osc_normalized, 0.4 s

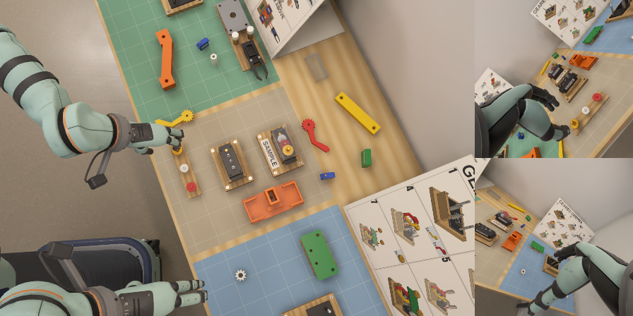R 459 88 1100, 0 0 -100, 100 0 0, 81, tips 13 -10 103, 18 89 104, 3 89 105. L 424 344 934, 1 1 -100, -98 -21 -1, 37, tips 13 -14 104, 20 -64 106, 5 -65 105. Base. Camera 581 143 1680, -1 22 -98, 100 -7 -3

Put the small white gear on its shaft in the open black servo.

[0.000, 0.000, 0.000, 0.000, 0.000, 0.000, -1.00, 0.000, 0.000, 0.000, 0.000, 0.000, 0.000, 0.000, 0.000, 0.000, 0.137, -0.134, -0.309, -0.002, -0.014, 0.117, 0.58, 0.003, -0.048, -0.003, -0.003, 0.043, -0.009, 0.000, 0.027, -0.008, 0.000, 0.000, 0.000]
